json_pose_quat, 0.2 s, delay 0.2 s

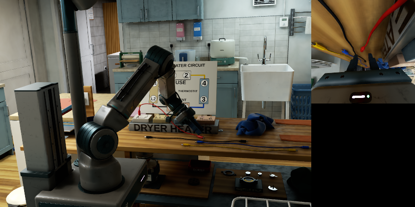R 356 496 39, 70 -13 -70, 18 98 -1, 32. Base. Camera 518 -966 556, -24 94 -25, 97 23 -5
{"arm": {"position": [0.356, 0.496, 0.039], "rotation": [0.382, 0.082, 0.920, -0.038], "gripper": 0.032}, "base": [0.000, 0.000, 0.000]}

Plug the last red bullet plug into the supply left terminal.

{"arm": {"position": [0.355, 0.499, 0.021], "rotation": [0.384, 0.056, 0.921, -0.025]}}
